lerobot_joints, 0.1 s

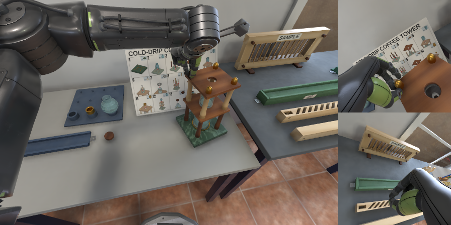R joints 89 64 -49 82 -118 98 -153, 522 -481 1093, -1 0 -100, 94 -35 -1, 0, tips 14 41 123, 18 52 125, 7 44 68, -10 41 61, -22 40 55. L joints 109 6 -97 87 66 -84 100, 545 -61 1002, 12 -10 -99, -96 -27 -9, 10, tips 16 -33 123, 27 -68 127, 5 -48 121, -10 -43 57, -22 -41 52. Torso joints 338. Base. Camera 101 -1 1303, 66 2 -75, 2 -100 0
{"right_j1.pos": 89.3, "right_j2.pos": 63.8, "right_j3.pos": -49.1, "right_j4.pos": 81.8, "right_j5.pos": -118.0, "right_j6.pos": 98.1, "right_j7.pos": -153.4, "right_grip.pos": 0, "right_thumb_x.pos": 14.0, "right_thumb_y.pos": 41.1, "right_thumb_z.pos": 122.9, "right_index_x.pos": 17.5, "right_index_y.pos": 52.3, "right_index_z.pos": 125.4, "right_middle_x.pos": 6.5, "right_middle_y.pos": 43.8, "right_middle_z.pos": 68.2, "right_ring_x.pos": -9.9, "right_ring_y.pos": 41.2, "right_ring_z.pos": 60.8, "right_little_x.pos": -21.5, "right_little_y.pos": 39.9, "right_little_z.pos": 55.4, "left_j1.pos": 109.1, "left_j2.pos": 5.6, "left_j3.pos": -97.2, "left_j4.pos": 86.5, "left_j5.pos": 66.2, "left_j6.pos": -84.5, "left_j7.pos": 100.5, "left_grip.pos": 11, "left_thumb_x.pos": 15.5, "left_thumb_y.pos": -32.6, "left_thumb_z.pos": 122.7, "left_index_x.pos": 26.9, "left_index_y.pos": -67.9, "left_index_z.pos": 126.7, "left_middle_x.pos": 5.0, "left_middle_y.pos": -48.2, "left_middle_z.pos": 121.1, "left_ring_x.pos": -10.2, "left_ring_y.pos": -42.6, "left_ring_z.pos": 56.5, "left_little_x.pos": -21.9, "left_little_y.pos": -41.1, "left_little_z.pos": 51.7, "t1.pos": 337.5, "forward.pos": 0.0, "left.pos": 0.0, "turn_left.pos": 0.0}

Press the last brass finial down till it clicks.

{"right_j1.pos": 89.3, "right_j2.pos": 63.8, "right_j3.pos": -49.1, "right_j4.pos": 81.8, "right_j5.pos": -118.0, "right_j6.pos": 98.1, "right_j7.pos": -153.4, "right_grip.pos": 0, "right_thumb_x.pos": 15.4, "right_thumb_y.pos": 44.0, "right_thumb_z.pos": 122.0, "right_index_x.pos": 18.0, "right_index_y.pos": 49.9, "right_index_z.pos": 124.6, "right_middle_x.pos": 6.5, "right_middle_y.pos": 43.8, "right_middle_z.pos": 68.6, "right_ring_x.pos": -10.0, "right_ring_y.pos": 41.6, "right_ring_z.pos": 61.2, "right_little_x.pos": -21.2, "right_little_y.pos": 39.9, "right_little_z.pos": 55.4, "left_j1.pos": 109.0, "left_j2.pos": 5.6, "left_j3.pos": -97.3, "left_j4.pos": 86.6, "left_j5.pos": 66.1, "left_j6.pos": -84.4, "left_j7.pos": 100.5, "left_grip.pos": 43, "left_thumb_x.pos": 14.5, "left_thumb_y.pos": -13.6, "left_thumb_z.pos": 123.7, "left_index_x.pos": 23.9, "left_index_y.pos": -71.9, "left_index_z.pos": 125.7, "left_middle_x.pos": 6.0, "left_middle_y.pos": -69.2, "left_middle_z.pos": 125.1, "left_ring_x.pos": -10.2, "left_ring_y.pos": -40.6, "left_ring_z.pos": 63.5, "left_little_x.pos": -21.9, "left_little_y.pos": -40.2, "left_little_z.pos": 55.6, "t1.pos": 337.5, "forward.pos": 0.0, "left.pos": 0.0, "turn_left.pos": 0.0}
